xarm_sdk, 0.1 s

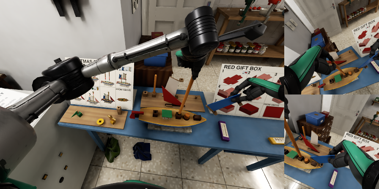R 476 -270 273, 5 40 -91, 99 10 10, 0, tips 15 39 124, 22 51 126, 6 53 125, -10 43 56, -22 42 51. L 471 -88 367, 8 -23 -97, -99 -11 -6, 1, tips 16 -34 124, 17 -56 125, 6 -45 63, -10 -43 56, -22 -42 51. Base. Head 12 45. Camera 94 17 631, 67 15 -73, 21 -98 -1
right.set_servo_cartesian([476.2, -270.0, 273.5, 173.8, -23.3, 98.2])
right.set_gripper_position(0)
right.move_thumb(14.7, 39.3, 123.8)
right.move_index(22.3, 51.4, 125.6)
right.move_middle(5.6, 52.6, 124.7)
right.move_ring(-10.0, 42.7, 55.5)
right.move_little(-21.9, 41.6, 50.7)
left.set_servo_cartesian([470.7, -88.4, 367.3, -176.6, -13.8, -84.7])
left.set_gripper_position(11)
left.move_thumb(15.8, -34.1, 123.8)
left.move_index(17.1, -55.8, 125.4)
left.move_middle(6.3, -44.7, 63.2)
left.move_ring(-10.4, -42.5, 55.6)
left.move_little(-22.0, -41.6, 50.8)
base.move(0.0, 0.0, 0.0)
head.move(12.2, 45.1)

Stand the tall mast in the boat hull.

right.set_servo_cartesian([475.9, -269.8, 273.3, 173.8, -23.3, 98.2])
right.move_thumb(18.0, 57.4, 116.7)
right.move_index(20.1, 39.1, 120.3)
right.move_middle(5.5, 44.1, 120.3)
right.move_ring(-10.1, 42.5, 55.6)
right.move_little(-21.2, 40.8, 51.5)
left.set_servo_cartesian([470.9, -88.5, 361.0, -176.8, -13.7, -84.6])
left.set_gripper_position(2)
left.move_thumb(17.9, -46.2, 119.8)
left.move_index(18.7, -43.2, 120.4)
left.move_middle(6.3, -44.8, 63.1)
left.move_ring(-10.7, -42.8, 55.3)
left.move_little(-21.2, -40.7, 51.5)
base.move(0.1, 0.2, 0.0)
